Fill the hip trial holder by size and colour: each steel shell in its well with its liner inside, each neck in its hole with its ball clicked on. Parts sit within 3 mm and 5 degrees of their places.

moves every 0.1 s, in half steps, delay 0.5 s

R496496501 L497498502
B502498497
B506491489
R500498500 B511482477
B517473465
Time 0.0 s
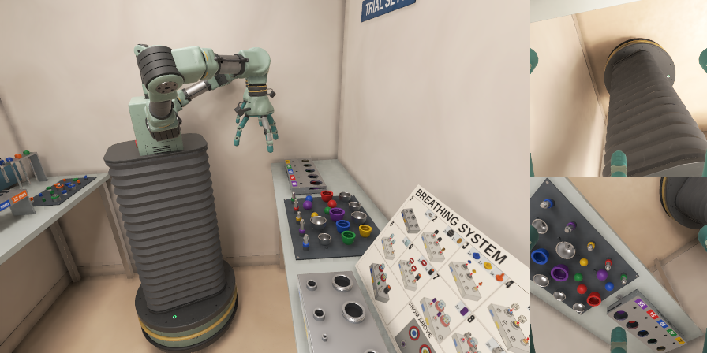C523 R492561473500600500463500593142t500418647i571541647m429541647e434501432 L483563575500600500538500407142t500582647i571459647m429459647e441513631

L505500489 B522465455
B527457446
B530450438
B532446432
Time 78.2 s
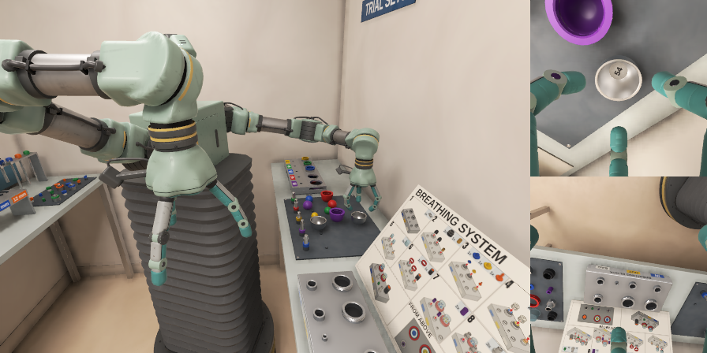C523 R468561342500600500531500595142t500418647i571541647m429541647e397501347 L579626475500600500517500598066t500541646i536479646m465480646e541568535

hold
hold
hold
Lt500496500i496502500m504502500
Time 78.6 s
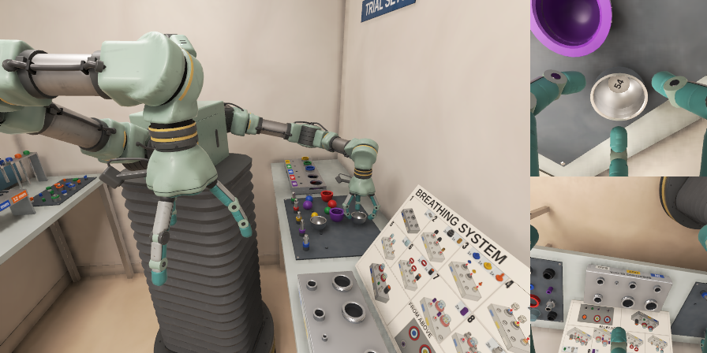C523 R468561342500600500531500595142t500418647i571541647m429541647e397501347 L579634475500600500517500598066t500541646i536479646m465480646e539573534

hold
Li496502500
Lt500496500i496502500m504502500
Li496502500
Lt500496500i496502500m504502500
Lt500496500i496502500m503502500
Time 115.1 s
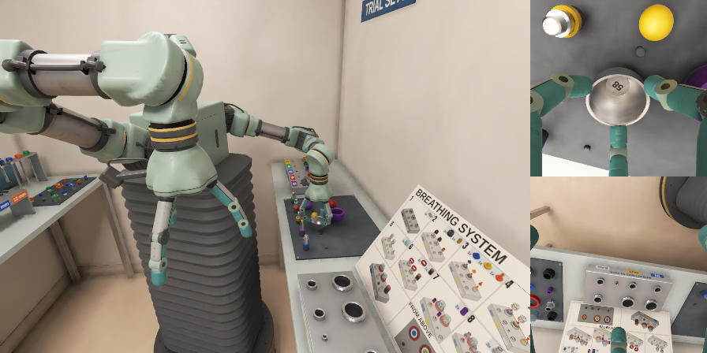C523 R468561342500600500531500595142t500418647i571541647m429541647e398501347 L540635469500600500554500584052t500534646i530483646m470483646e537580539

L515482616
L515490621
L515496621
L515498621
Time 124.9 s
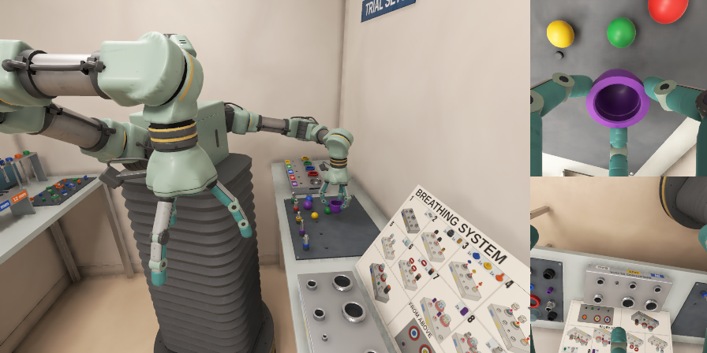C523 R468561341500600500531500595142t500418647i571541647m429541647e397501347 L559625484501600500554500584051t500533646i529483646m471483646e537570551

L485498622501498502500
L487498621
L487498621
L487498618
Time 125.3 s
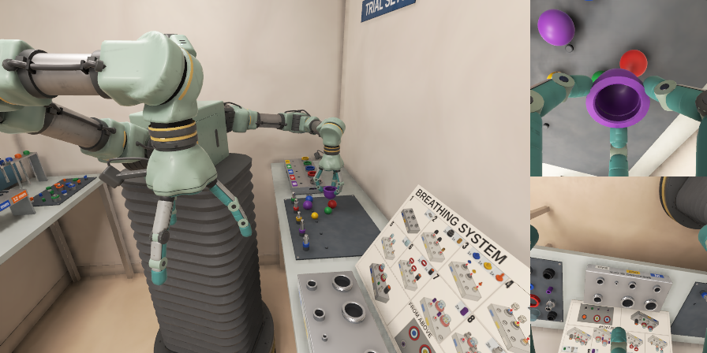C523 R468561342500600500531500595142t500418647i571541647m429541647e397501347 L557620504501600500553500584051t500533646i529483646m471483646e530566570

L488500616502498499500
L487502601
L491504579
L494504551
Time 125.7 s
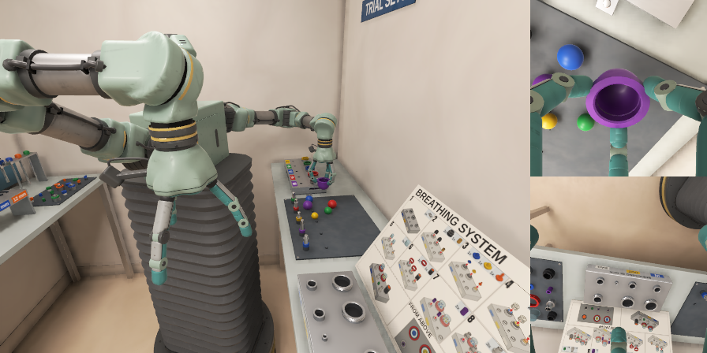C523 R468561342500600500531500595142t500418647i571541647m429541647e398501347 L555620526500600500552500585051t500533646i529483646m471483646e518563587

L495502525
hold
L498498501
hold
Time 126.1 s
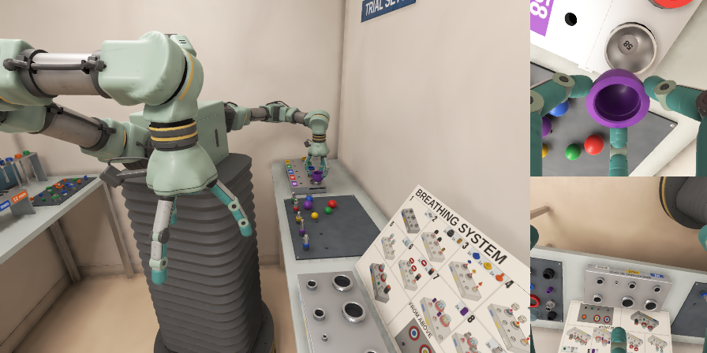C523 R468561342500600500531500595142t500418647i571541647m429541647e398501347 L553621547500600500552500586051t500533646i529483646m471483646e505559599

hold
hold
hold
hold
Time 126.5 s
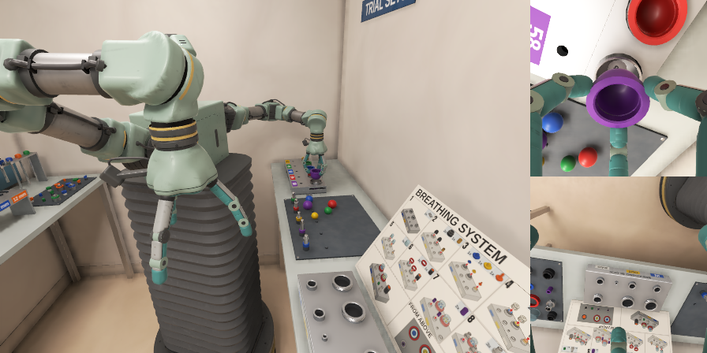C523 R468561342500600500531500595142t500418647i571541647m429541647e398501347 L552621554500600500552500586051t500533646i529483646m471483646e501557602

L499498498
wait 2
L497496499
hold
L497500499
L497514502
L498530504
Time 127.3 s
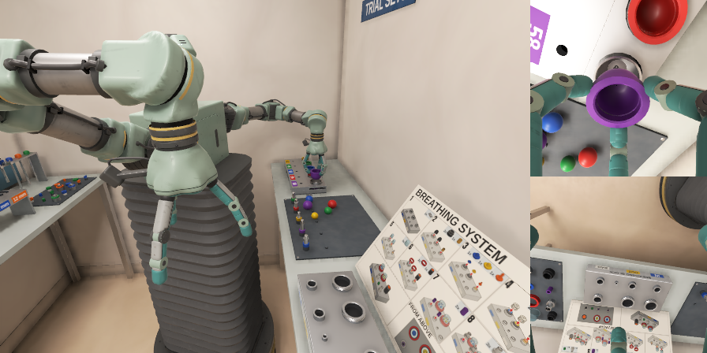C523 R468561342500600500531500595142t500418647i571541647m429541647e398501347 L552622553500600500552500586051t500533646i529483646m471483646e501557602

L498540504
L498542501
L497534499
L497524499
L497512499
hold
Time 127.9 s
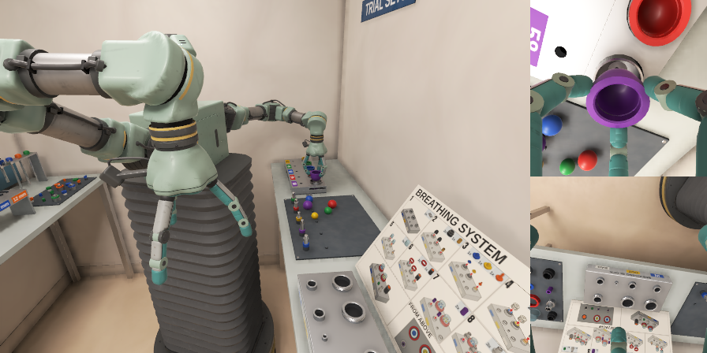C523 R468561342500600500531500595142t500418647i571541647m429541647e398501347 L552624554500600500552500586051t500533646i529483646m471483646e501558602

hold
L498498501
hold
Lt500491497i488506496m512507496
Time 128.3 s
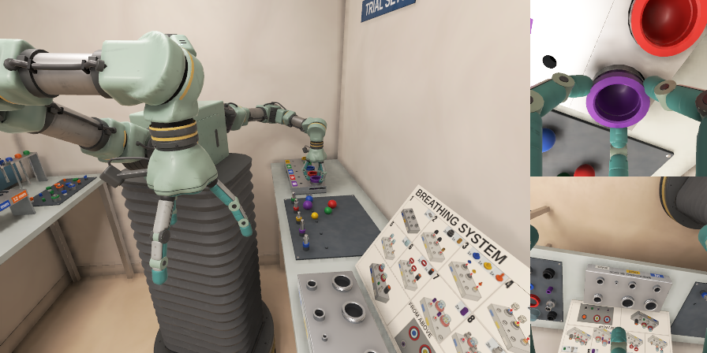C523 R468561342500600500531500595142t500418647i571541647m429541647e398501347 L552631554500600500552500586051t500533646i529483646m471483646e502560602

L498498501498498501500t500497499i496502499m504502499
Lt500501500i501500500m499500500
L498498501500496500500t500502500i502499500m498499500
Lt500503500i502499500m497499500
L497498499500496500500t500504500i503498500m497498500
L499494498500496500500t500505500i504498500m496498500
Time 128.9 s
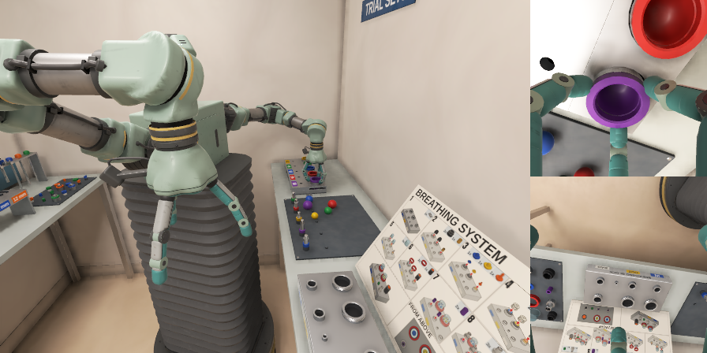C523 R468561342500600500531500595142t500418647i571541647m429541647e398501347 L552632554500600500552500586052t500533646i530483646m471483646e502560602

L499480498m497498500
L499462498t500503500
L497452499
L497452499
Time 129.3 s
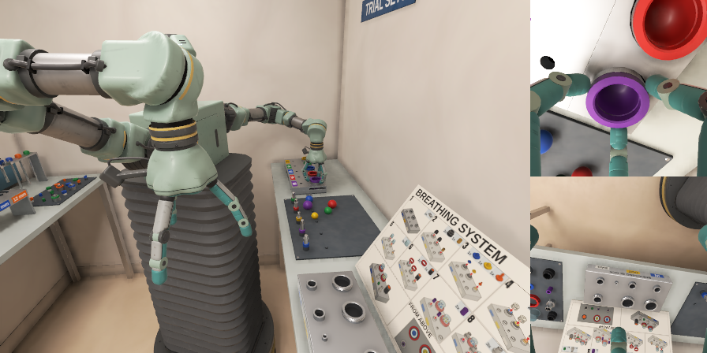C523 R468561342500600500531500595142t500418647i571541647m429541647e398501347 L552632554500600500550500587058t500536646i532482646m468482646e502560602

L498468501
L498484501i500500501
hold
hold
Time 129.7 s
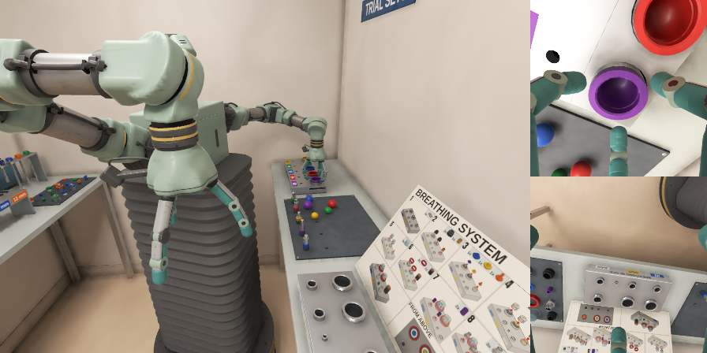C523 R468561342500600500531500595142t500418647i571541647m429541647e398501347 L552628554500600500548500588065t500541646i535480646m465480646e502560602

L492490488t500497500i496502500m503502500
L486482469t500489501i489506500m510506501
L472482432499502498500i489506500
L462490402499504498500t500489500i489506500m511506500
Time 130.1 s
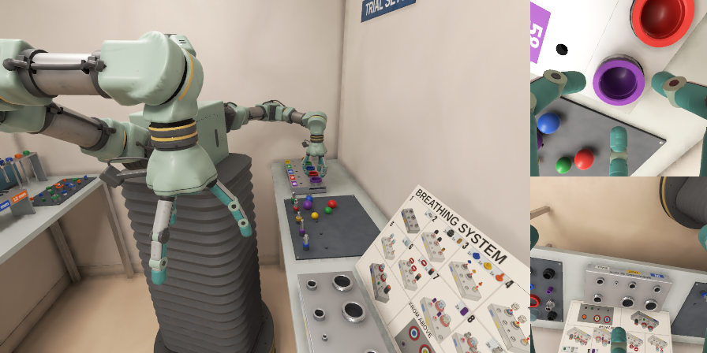C523 R468561342500600500531500595142t500418647i571541647m429541647e398501347 L552623553500600500548500587066t500541646i536480647m465480646e501558602

L452496382500504500500t500497499i496502499m504502499
L452498378500504500500t500492498i491505497m510505497
L451498376t500499500i498501499m502501499
L450498379500504500500t500495499i493504498m507504498
L450498379t500499501i502499501m499499501e574526410
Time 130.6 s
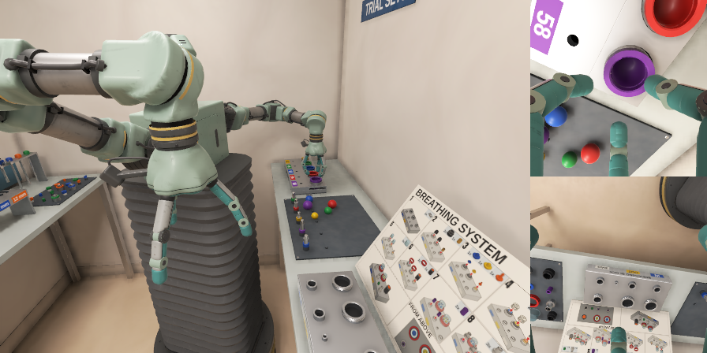C523 R468561342500600500531500595142t500418647i571541647m429541647e398501347 L550621548500600500549500587049t500533647i528484647m472484647e503558601

L450496379498504501500t500497499i497502499m503502499
L450496379t500502501i503498502m498499502
L451498380498504501500t500501500m498499501
L452498385t500501501
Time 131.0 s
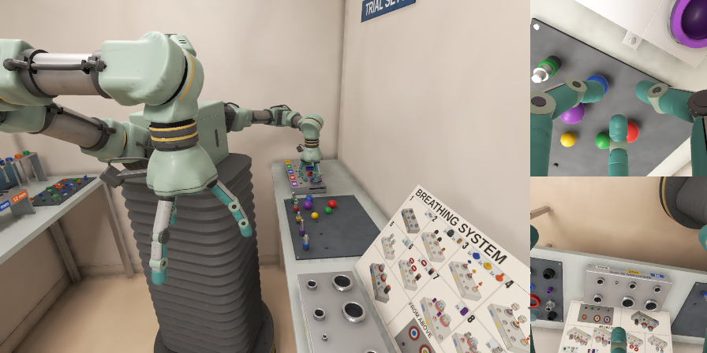C523 R468561342500600500531500595142t500418647i571541647m429541647e398501347 L542621526501600500551500586031t500525646i519489645m480488645e514564591

L455498393500504500500
L463498411
L472498434
L484498463
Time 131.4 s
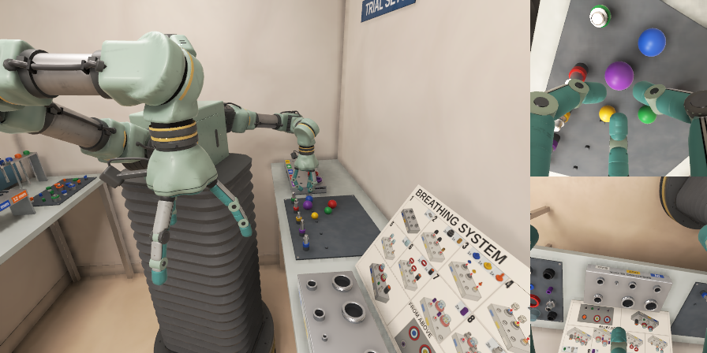C523 R468561342500600500531500595142t500418647i571541647m429541647e398501347 L533621504500600500552500585028t500523646i518489645m482489645e527569574

hold
hold
hold
hold
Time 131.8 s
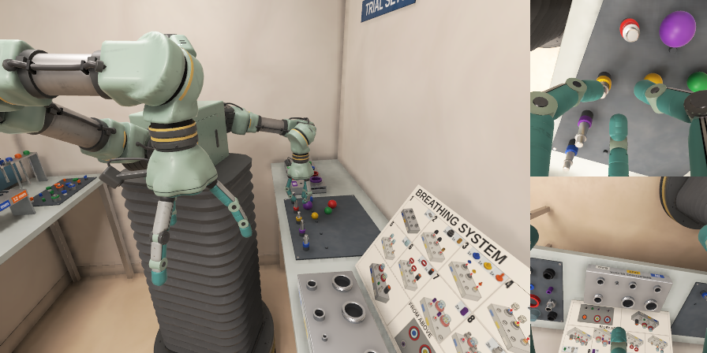C523 R468561342500600500531500595142t500418647i571541647m429541647e398501347 L525621484500600500554500584033t500524647i521488647m479488646e536573552

hold
hold
L498498504
L499498506
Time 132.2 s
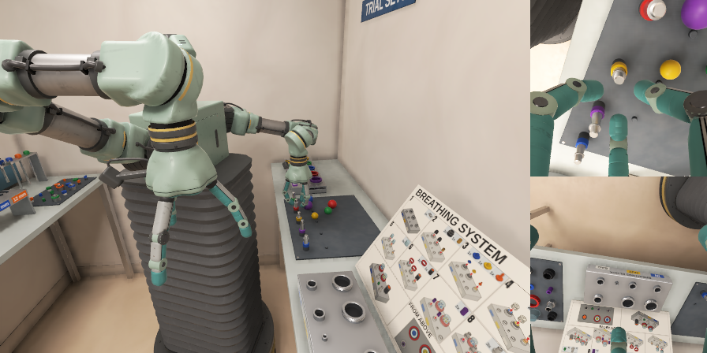C523 R468561342500600500531500595142t500418647i571541647m429541647e398501347 L523621479500600500554500584033t500524647i521488647m479488646e537573547

hold
hold
hold
L498514501
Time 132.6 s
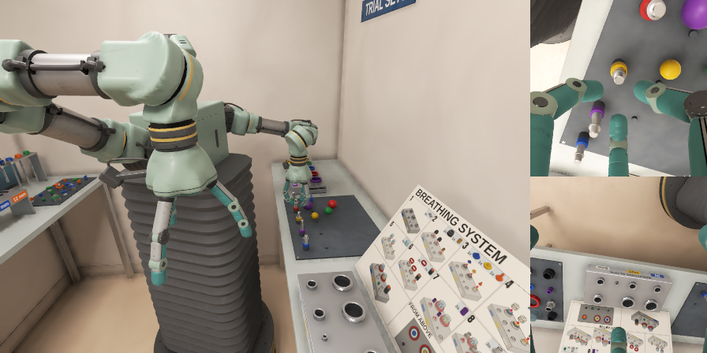C523 R468561342500600500531500595142t500418647i571541647m429541647e398501347 L524621479500600500554500584033t500524647i521488647m479488646e537573547

L498530501
L498548501
L499556503
L498558504
L498550504
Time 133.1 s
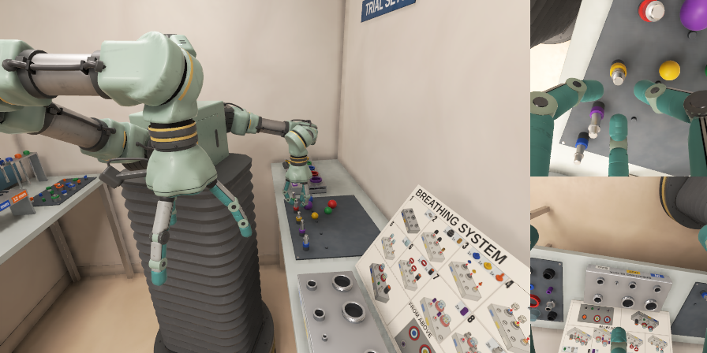C523 R468561342500600500531500595142t500418647i571541647m429541647e398501347 L524621479500600500554500584033t500524647i521488647m479488646e537573547

L498538501
L498526501e496510501
L498514501
L499504503
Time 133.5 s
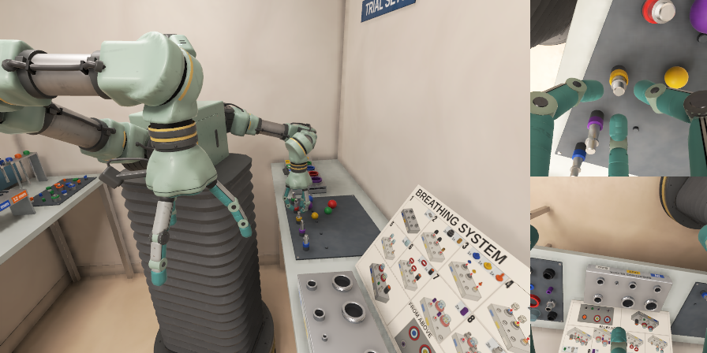C523 R468561342500600500531500595142t500418647i571541647m429541647e398501347 L524628479500600500554500584033t500524647i521488647m479488646e535578548

hold
hold
hold
Lt500495500i495503500m504502500
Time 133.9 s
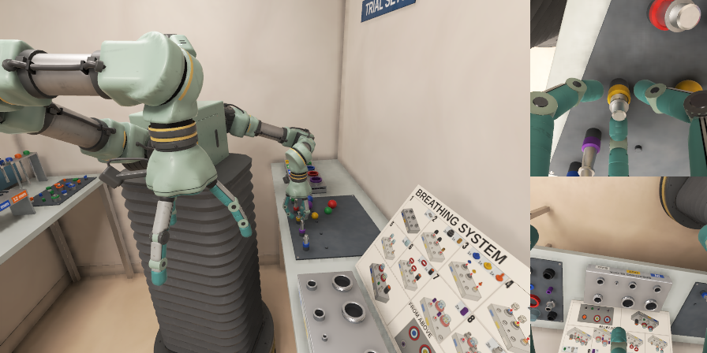C523 R468561342500600500531500595142t500418647i571541647m429541647e398501347 L523637479500600500554500584033t500524647i521488647m479488646e534583548

hold
Lt500495500i495503500m504502500
Lt500495500i495503500m504503500
Lt500495500i495503500m504503500
Lt500495500i495503500m504503500
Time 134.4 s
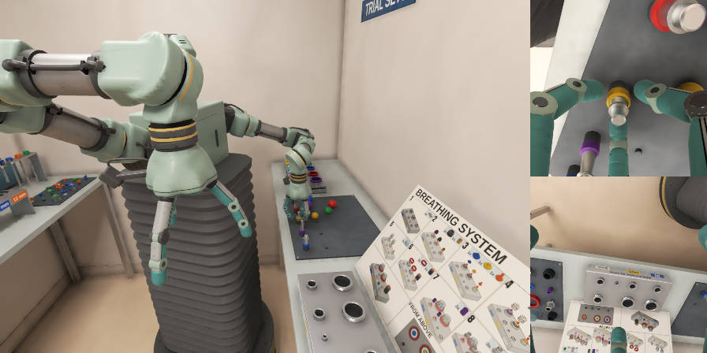C523 R468561342500600500531500595142t500418647i571541647m429541647e398501347 L524637479500600500554500584032t500524647i521488647m479488646e534583549

Lt500496498i495503497m505503497
Lt500491495i488507492m512507493
Lt500486492i481511487m519510488
Lt500485492i481511488m519510489
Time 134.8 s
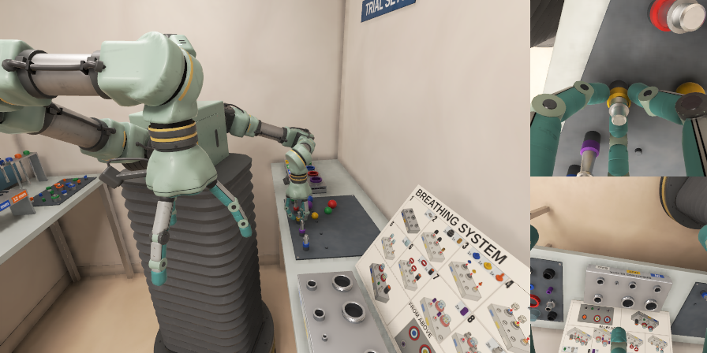C523 R468561342500600500531500595142t500418647i571541647m429541647e398501347 L524637479500600500554500584020t500518647i515491647m484491647e534583549

L498490501
L498474501500498500500t500486493
L499450506
L499430516500494500500
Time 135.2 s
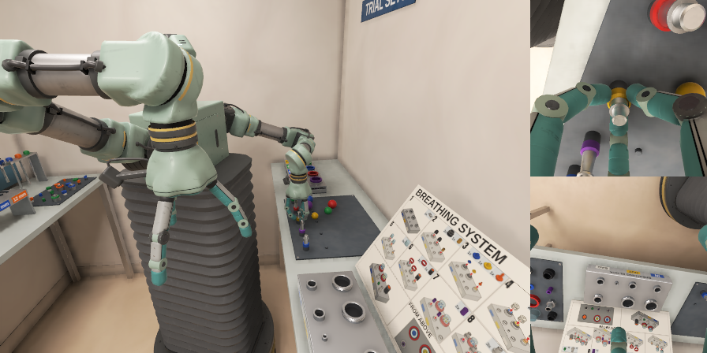C523 R468561342500600500531500595142t500418647i571541647m429541647e398501347 L524637479500600500554500584017t500516647i513492647m485492646e534583548

L500422539500492500500
L503428571500492500500
L505446601500492500500
L505468620500492500500
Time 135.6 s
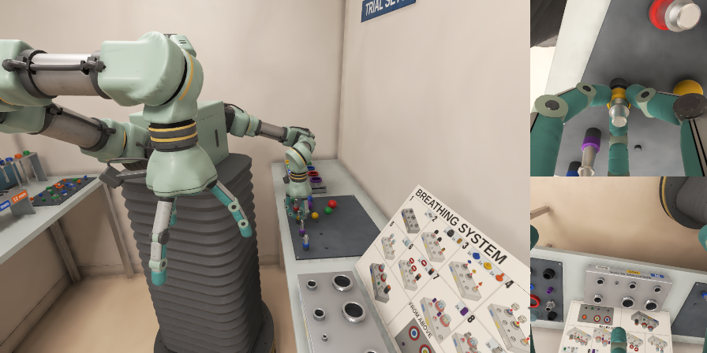C523 R468561342500600500531500595142t500418647i571541647m429541647e398501347 L523635479500600500554500584016t500516646i513492646m485492646e534582548

L506484628500490500500
L505494630500490500500
L504498629500490500500
L506498628500490500500
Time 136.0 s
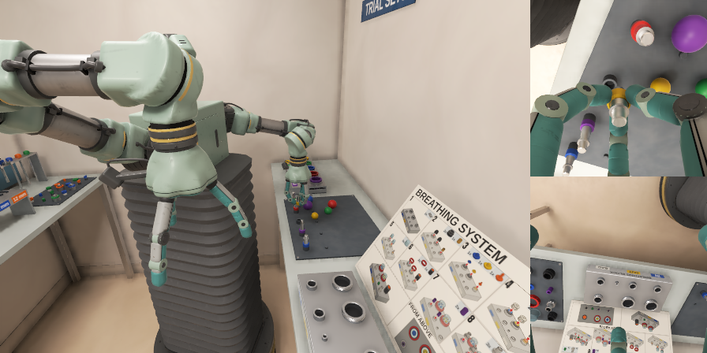C523 R468561341500600500531500595142t500418647i571541647m429541647e398501347 L524622487500600500550500586016t500516646i513492646m485492646e535574554

L506498628501490502500
L508498628500490500500
L507498629500490500500
L506498628502492499500
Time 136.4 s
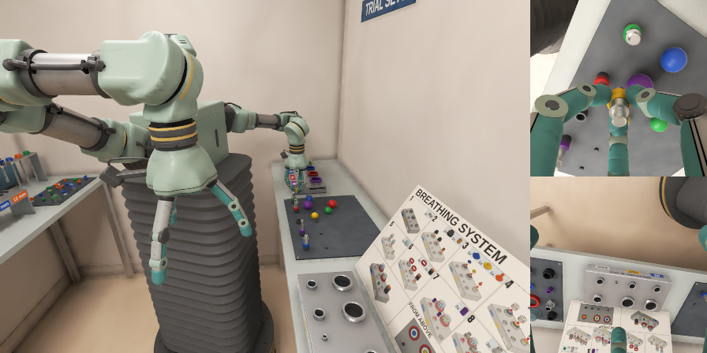C523 R468561342500600500531500595142t500418647i571541647m429541647e398501347 L525619510500600500545500589016t500516646i513492646m485492646e525569577

L506498628502492499500
L506498628502490499500
L506498628500490500500
L506496628500490500500
